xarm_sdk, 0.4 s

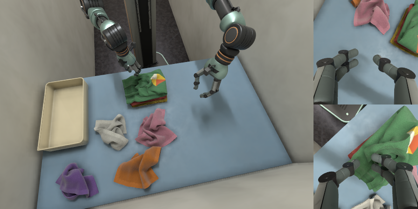R 398 -263 123, 3 14 -99, 78 62 11, 22, tips 0 -20 146, 12 19 146, -12 19 146. L 678 -54 207, 14 -42 -90, -98 -17 -8, 29, tips 0 23 145, 12 -22 147, -12 -22 147. Base. Camera 874 -355 760, -36 18 -92, 44 90 0
right.set_servo_cartesian([398.5, -263.3, 122.6, 173.9, -5.2, 129.0])
right.set_gripper_position(147)
right.move_thumb(0.0, -20.1, 145.7)
right.move_index(11.5, 19.0, 146.3)
right.move_middle(-11.5, 18.7, 146.2)
left.set_servo_cartesian([678.0, -53.7, 207.3, -175.1, -25.8, -82.1])
left.set_gripper_position(192)
left.move_thumb(0.0, 23.2, 145.4)
left.move_index(11.5, -22.5, 146.7)
left.move_middle(-11.5, -22.4, 146.7)
base.move(0.0, 0.0, 0.0)

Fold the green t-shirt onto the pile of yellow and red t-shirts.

right.set_servo_cartesian([398.9, -257.6, 122.2, 173.8, -5.0, 129.9])
right.set_gripper_position(151)
right.move_thumb(0.0, -20.3, 145.8)
right.move_index(11.5, 19.3, 146.4)
right.move_middle(-11.5, 19.1, 146.3)
left.set_servo_cartesian([677.7, -53.7, 207.3, -175.1, -25.9, -82.1])
left.set_gripper_position(191)
left.move_thumb(0.0, 23.1, 145.4)
left.move_index(11.5, -22.6, 146.6)
left.move_middle(-11.5, -22.7, 147.0)
base.move(2.6, -0.1, -0.6)
